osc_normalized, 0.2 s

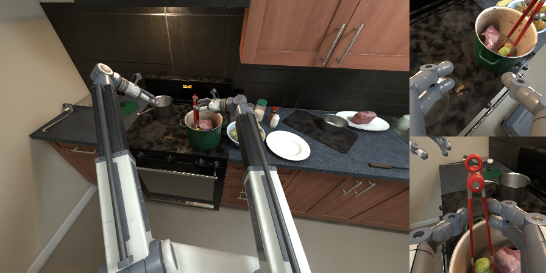R 750 158 297, 29 91 -29, 95 -30 -2, 18, tips 0 -17 145, 12 17 146, -12 19 146. L 712 388 333, 47 -54 -70, -71 -70 8, 60, tips 0 39 145, 12 -38 147, -12 -38 147. Camera 44 13 740, 72 10 -69, 14 -99 0

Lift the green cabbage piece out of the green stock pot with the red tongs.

[0.001, 0.001, 0.284, 0.000, 0.000, 0.000, 0.94, 0.000, 0.000, 0.000, 0.000, 0.000, 0.000, 0.000, 0.000, 0.000, 0.000, 0.000, 0.000, 0.000, 0.000, 0.000, 0.05, 0.000, 0.000, 0.000, 0.000, 0.000, 0.000, 0.000, 0.000, 0.000]
